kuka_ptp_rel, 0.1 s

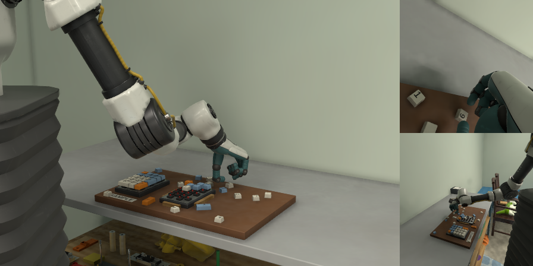R joints 1 28 80 -3 -59 59, 417 -503 33, 0 0 -100, 61 -79 0, 14, tips 18 26 106, 17 68 108, 6 43 74, -10 41 66, -22 39 59. Torso joints 447. Base. Camera -940 -506 485, 97 6 -22, 6 -100 -1

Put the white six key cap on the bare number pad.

PTP_REL {A1 0.14, A2 -0.09, A3 -0.21, A4 -0.28, A5 -0.02, A6 -0.05}
GRIP(14.6)
